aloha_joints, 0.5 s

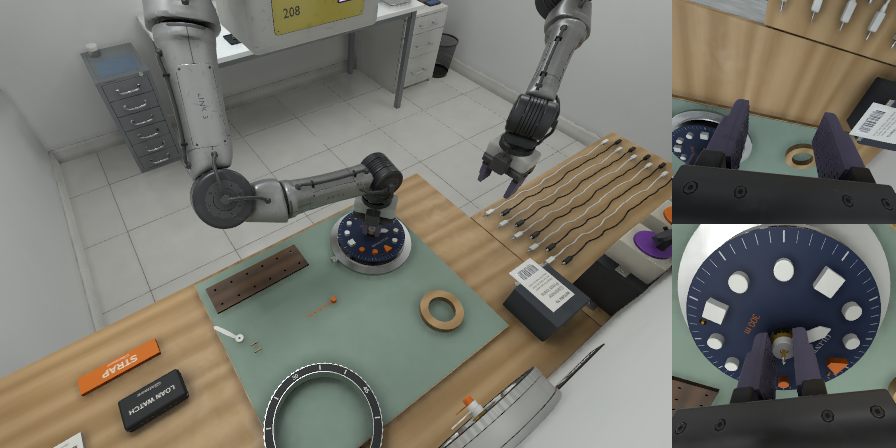R joints 38 18 -88 99 39 -84 -48, 325 -7 70, 0 0 -100, 75 66 0, 19. L joints 73 49 -105 107 70 -68 -22, 451 247 191, 0 1 -100, 100 9 0, 60. Torso joints 569. Base. Camera 736 -409 756, -52 37 -77, 56 83 2
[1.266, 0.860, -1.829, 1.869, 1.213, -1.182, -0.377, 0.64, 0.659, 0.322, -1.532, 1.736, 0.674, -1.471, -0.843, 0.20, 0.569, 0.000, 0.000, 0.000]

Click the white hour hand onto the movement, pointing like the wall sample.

[1.268, 0.864, -1.829, 1.872, 1.214, -1.184, -0.378, 0.64, 0.650, 0.316, -1.537, 1.706, 0.667, -1.447, -0.853, 0.00, 0.568, 0.000, 0.000, 0.000]
